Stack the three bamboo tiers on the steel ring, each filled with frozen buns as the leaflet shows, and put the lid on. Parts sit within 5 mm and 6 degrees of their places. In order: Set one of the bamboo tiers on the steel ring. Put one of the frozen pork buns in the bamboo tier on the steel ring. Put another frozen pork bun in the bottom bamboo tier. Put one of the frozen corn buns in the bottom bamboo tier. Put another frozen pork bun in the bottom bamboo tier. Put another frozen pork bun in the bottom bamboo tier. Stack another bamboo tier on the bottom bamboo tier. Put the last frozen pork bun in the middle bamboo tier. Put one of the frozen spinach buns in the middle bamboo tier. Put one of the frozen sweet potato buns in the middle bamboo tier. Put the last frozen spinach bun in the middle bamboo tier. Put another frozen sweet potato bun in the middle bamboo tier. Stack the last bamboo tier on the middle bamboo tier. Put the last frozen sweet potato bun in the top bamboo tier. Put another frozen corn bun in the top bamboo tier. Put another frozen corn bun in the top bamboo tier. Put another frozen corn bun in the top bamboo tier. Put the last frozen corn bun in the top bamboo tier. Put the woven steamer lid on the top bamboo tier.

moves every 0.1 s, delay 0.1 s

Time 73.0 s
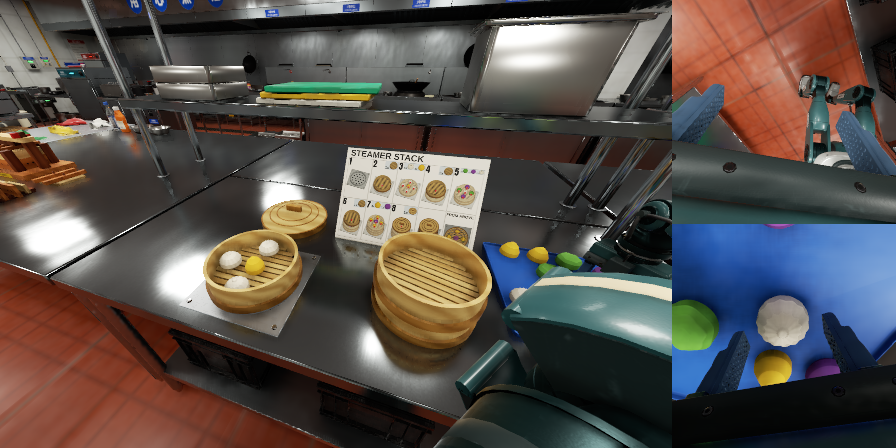C534 R652606340501600500535499406072e624540271 L371517252499600499585501553110e400482185 E468534

R499514500501500500460e500506501
R500508500501500500460e500505499
R500504500500500500460e500504501
R500501500500500500460
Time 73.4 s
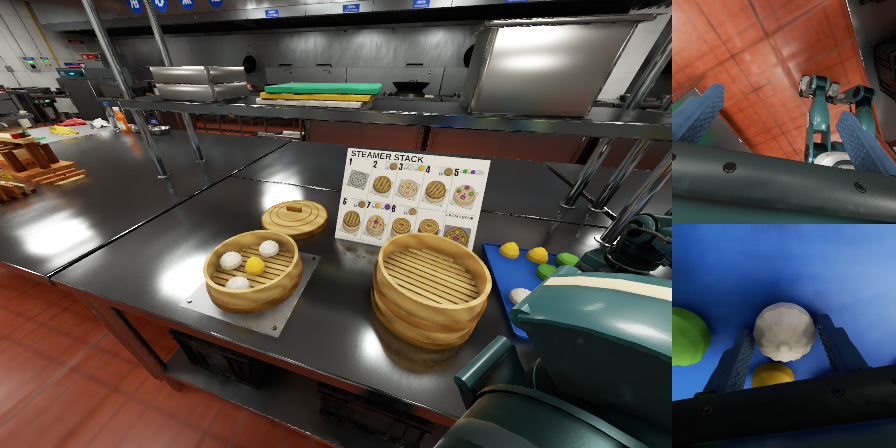C534 R651614340501600500535500406062e624542272 L371517252499600499585501553110e400483185 E468534

R500500500500500500460
R500500499500500500490
R500500500500500500490
R500500500500500500490
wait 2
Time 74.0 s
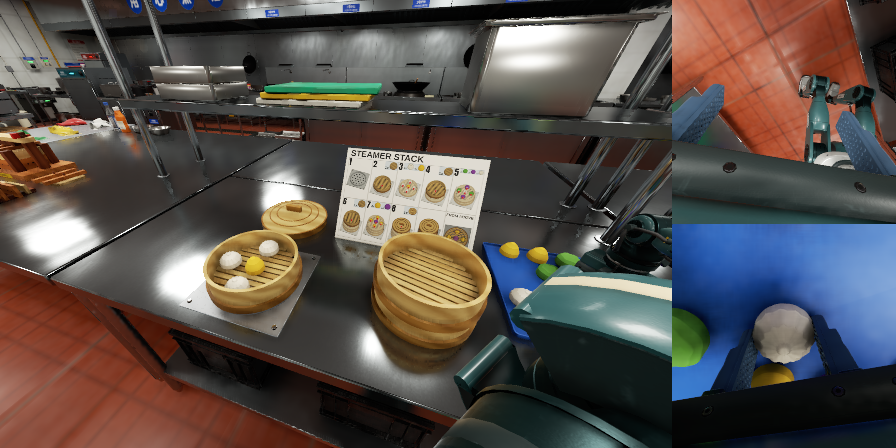C534 R651614340501600500535500406053e624542272 L371517252499600499585501553110e400483185 E468534

R500489500
R499477500
R491466501500501500500
R481463502500502500500
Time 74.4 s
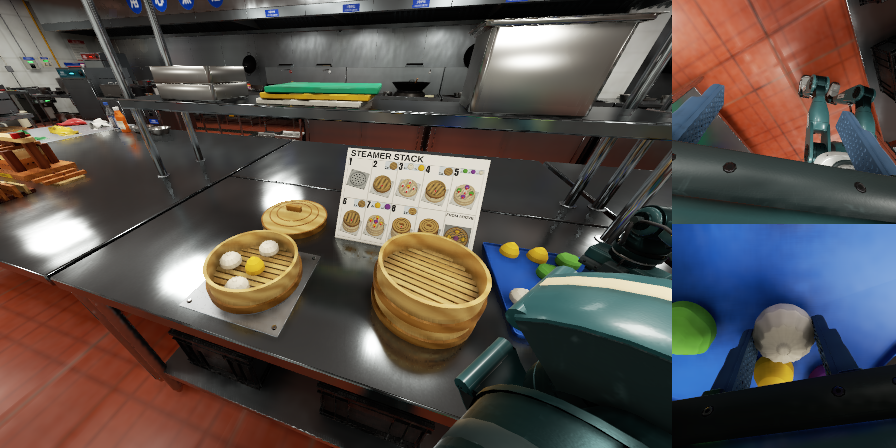C534 R651608340501600500535500406053e624541271 L371517252499600499585501553110e400483185 E468534

R466468503500503500500e501494491
R454476504499505500500e499498493
R448481505499506500500
R446483505499506501500
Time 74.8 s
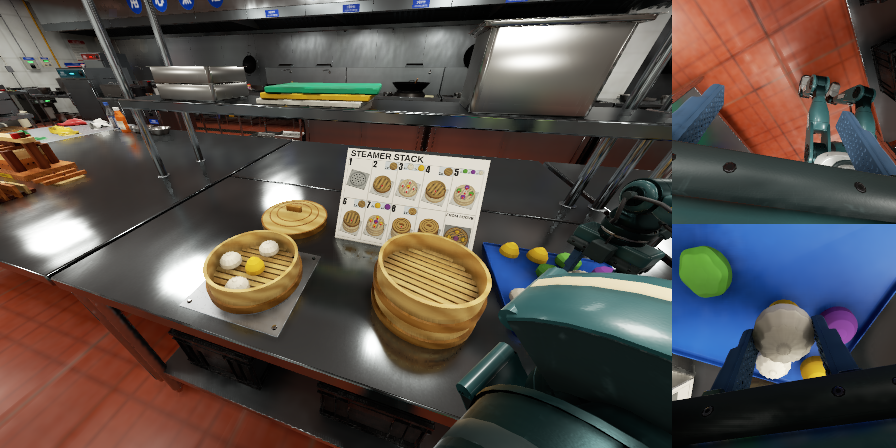C534 R635595342502600500530500404053e624538267 L371517252499600499585501553110e400482185 E468534

R447483505500505501500
R446482506500505501500e500500508
R446482506500505501500e499502515
R447482506500506500500
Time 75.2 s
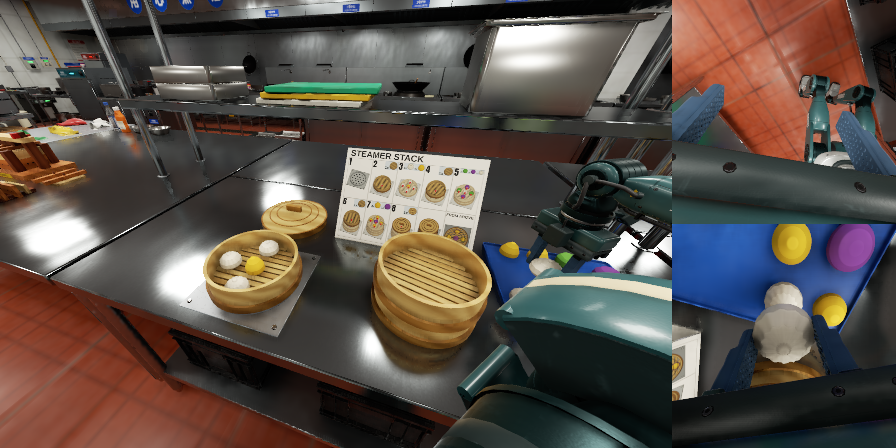C534 R616589344502600500523500403053e624536269 L371517252499600499585501553110e400482185 E468534

R448483505499505500500
R446482505500505501500
R446483505500505501500
R448484505500506500500
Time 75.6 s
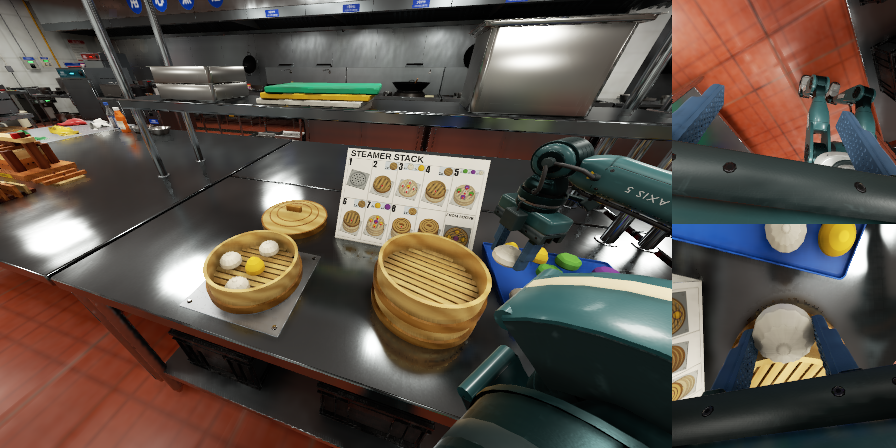C534 R591581346501600500515500401053e624536278 L371517252499600499585501553110e400483185 E468534

R446485505500506500500e490503538
R446488505500506500500e486505542
R446491506500505501500
R445494506500505501500
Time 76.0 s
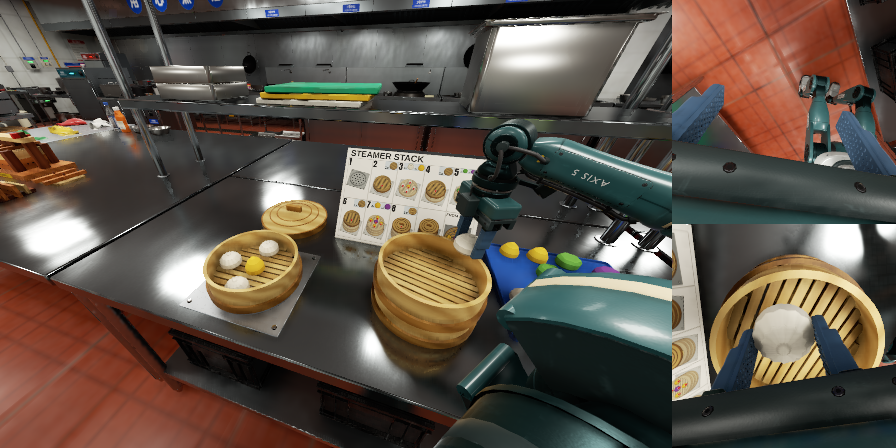C534 R569575348502600500506500400053e619537293 L371517252499600499585501553110e400483185 E468534

R444497505500506500500
R445500505500506500500
R445504506500506500500
R445507506500505501500
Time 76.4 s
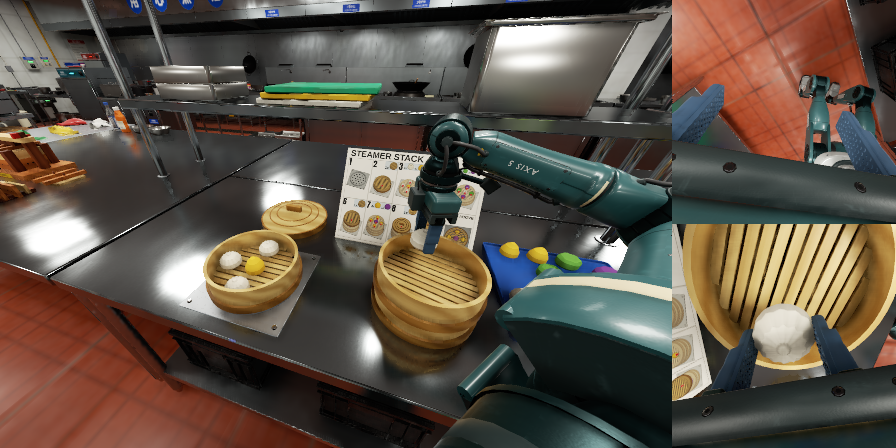C534 R546574351501600500498500400053e609537312 L371517252499600499585501553110e400483185 E468534

R445510505500505501500
R446511505500506500500
R446512505500506500500e458503531
R446513506500505500500e457503527
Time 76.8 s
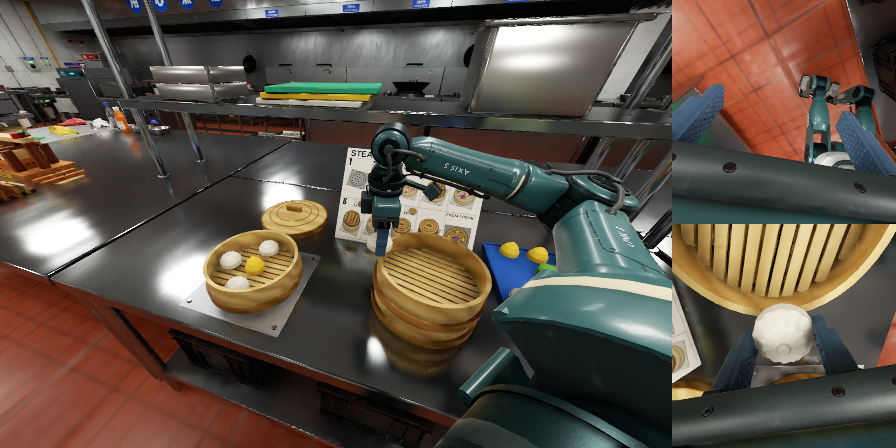C534 R522578353501600500490500401053e593539328 L371517252499600499585501553110e400483185 E468534

R446513506501505501500e454502524
R446513506501505501500e454505520
R445512505501505501500
R446513505500505500500
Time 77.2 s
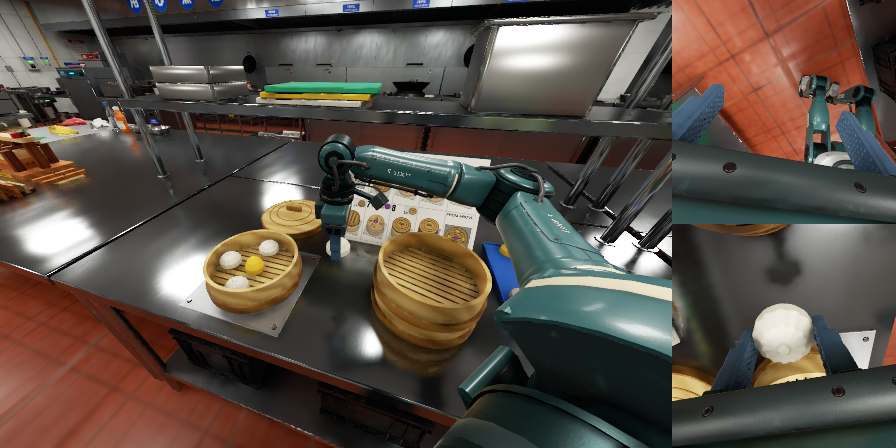C534 R500584356501600500482500402053e574541338 L371517252499600499585501553110e400483185 E468534

R446514505500506500500
R448513506501506501500
R452511505501505501500
R458510505500504500500
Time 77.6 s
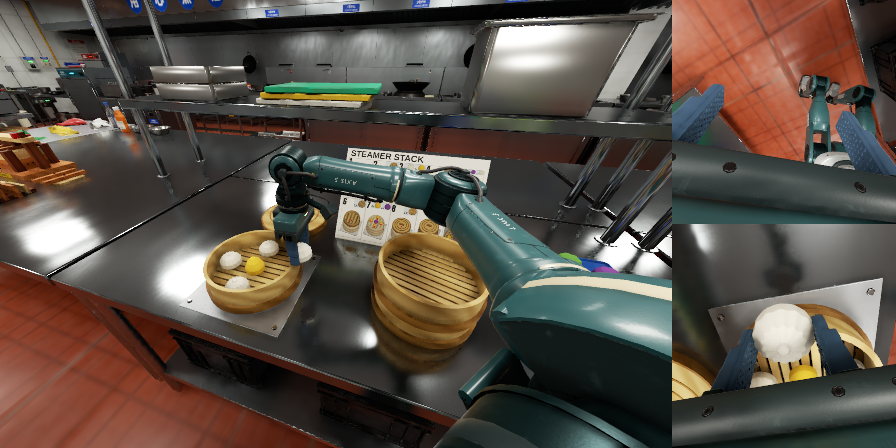C534 R480589357501600500475500403053e553543343 L371517252499600499585501553110e400483185 E468534

R469508504
R479505503501502501500
R490502502
hold
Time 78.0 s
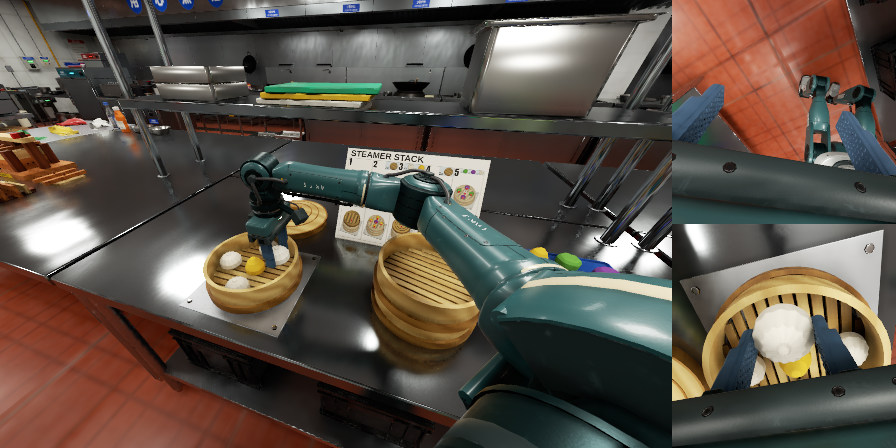C534 R466592359501600500471500404053e539544343 L371517252499600499585501553110e400483185 E468534

hold
hold
R500508500
R500518500
R500525500
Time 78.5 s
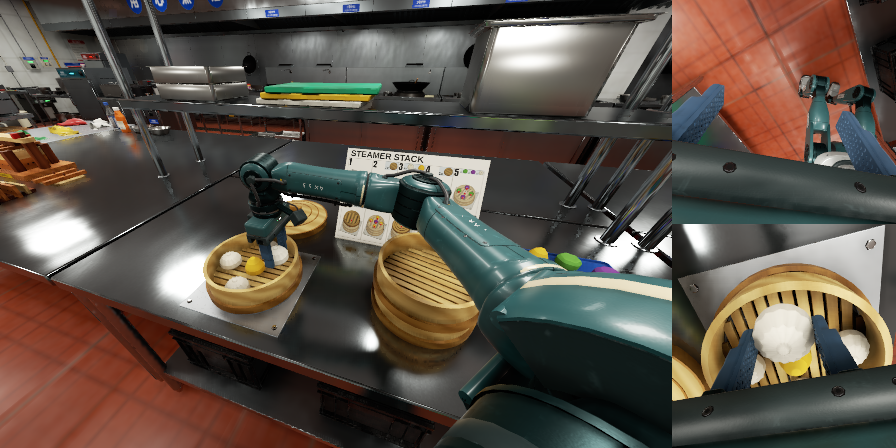C534 R465594359500600500471500404053e538545343 L371517252499600499585501553110e400483185 E468534

R500526500
R500522500
R500517501
R500511500
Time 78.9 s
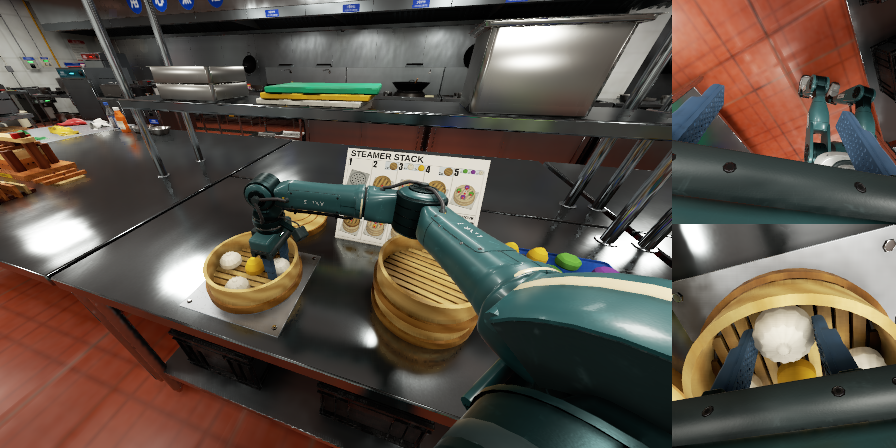C534 R465604359500600500470500404053e538550342 L371517252499600499585501553110e400483185 E468534

R500507500500499500515
R500504500
hold
hold
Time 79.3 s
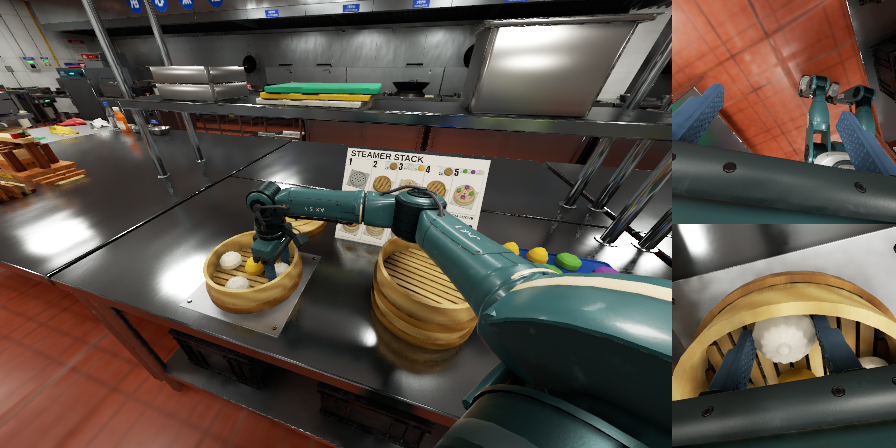C534 R465607359500600500471500404057e538551342 L371517252499600499585501553110e400483185 E468534

hold
hold
R500488500
R501475499500500500462
R507463497
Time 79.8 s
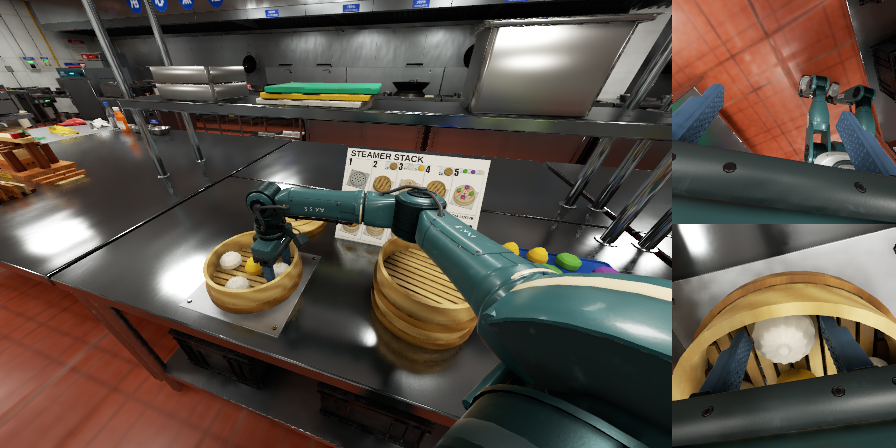C534 R465606359501600500471500404068e538551342 L371517252499600499585501553110e400483185 E468534

R515458494500502500500
R527464489500508500500
R538473484500513500500
R547481481500515499500
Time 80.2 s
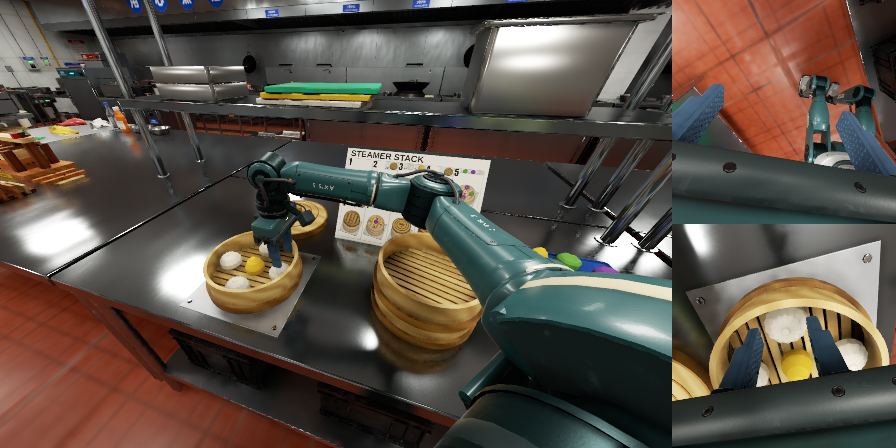C534 R471590357500600501467501406039e545544343 L371517252499600499585501553110e400483185 E468534

R551482479499516499500
R551483478499515500500
R552483478499516500500
R550485478499517500500
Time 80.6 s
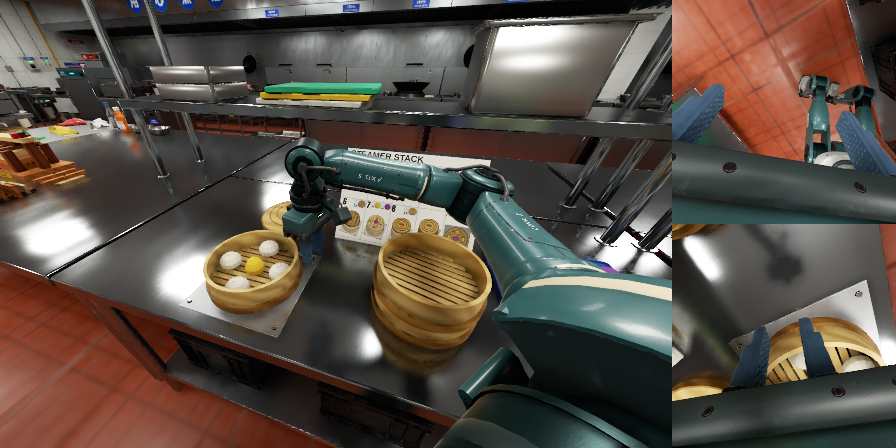C534 R492582348500600501447501415030e565542341 L371517252499600499585501553110e400483185 E468534

R549487479499518499500
R548489480499517499500
R547492480500515499500
R544496481500512500500
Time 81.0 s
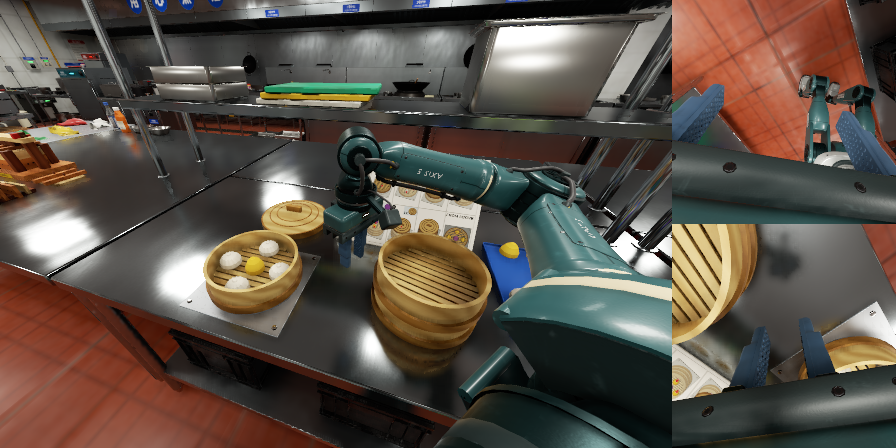C534 R509577340500600501430500428030e585540334 L371517252499600499585501553110e400483185 E468534

R541500482499510500500
R532504487499508500500
R521505491499506499500
R510504496
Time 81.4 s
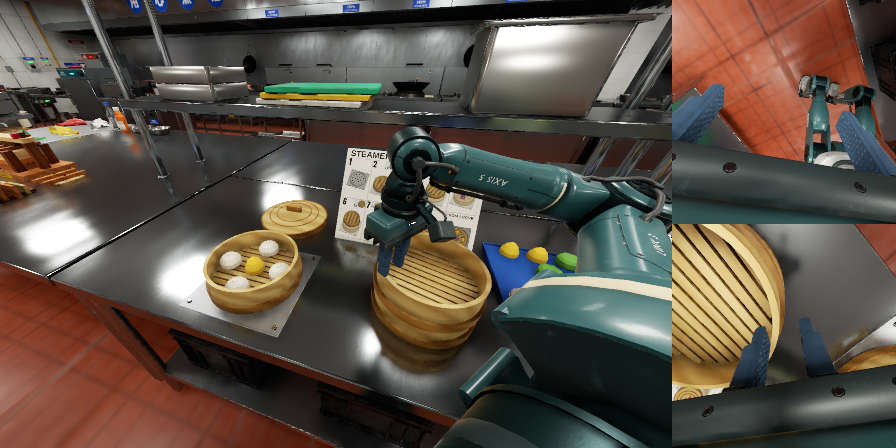C534 R528576332500600501418500442030e601538322 L371517252499600499585501553110e399483185 E468534

hold
R500500500500500500500
hold
R500501500
R500508500
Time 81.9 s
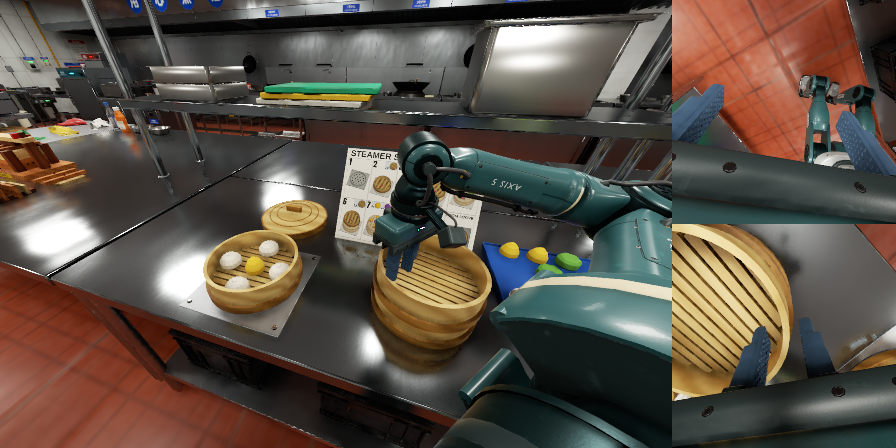C534 R531577331500600500417500444030e603538319 L371517252499600499585501553110e400483185 E468534

R500516500
R500524499
R500529499
R500527499
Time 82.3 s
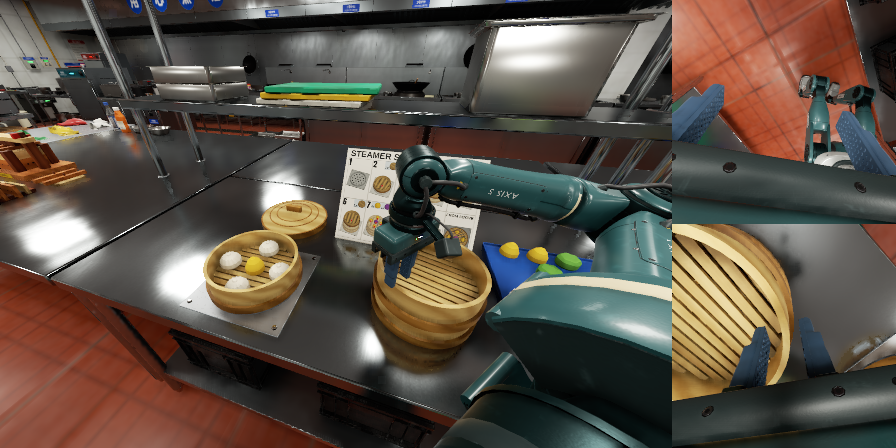C534 R531581331500600500417500444030e604539318 L371517252499600499585501553110e400483185 E468534

R500522500
R500516500
R500511500500499501470
R500506500
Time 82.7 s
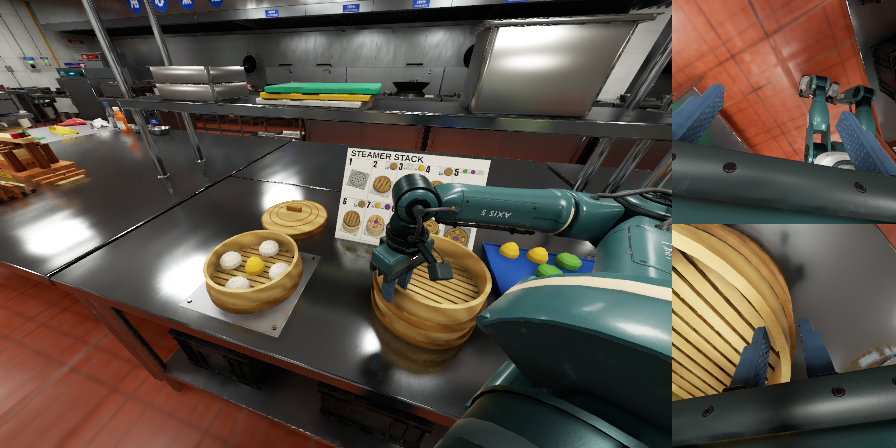C534 R531592331500600500417500444030e605541318 L371517252499600499585501553110e400483185 E468534

R500503500500500500500
hold
hold
hold
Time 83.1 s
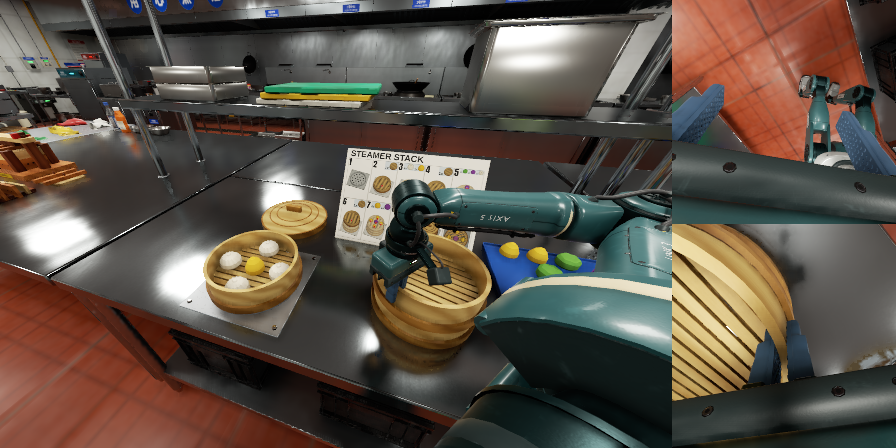C534 R531594331500600500417500444007e605541317 L371517252499600499585501553110e400483185 E468534

R499489500
R495480500
R481478502501499500500e483498519
R465483504501497499500e465500533
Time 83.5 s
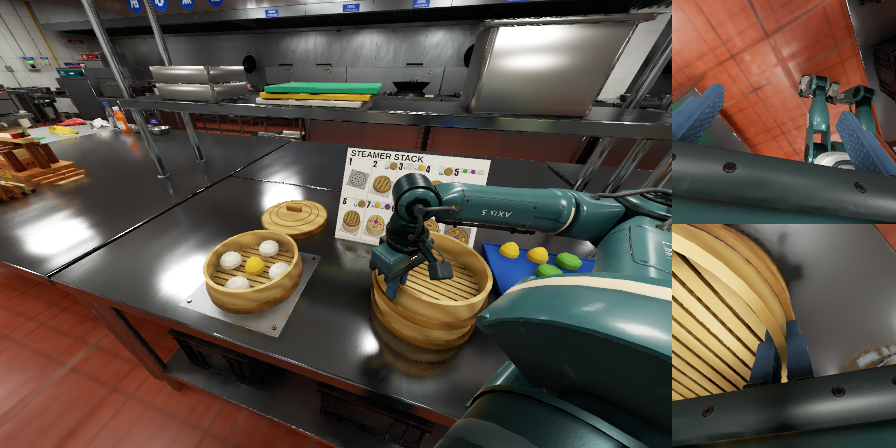C534 R531592331500600500417499444007e604540318 L371517252499600499585501553110e400483185 E468534

R453489506501495499500
R448494506500495499500
R446495507501496500500
R445496507501496500500
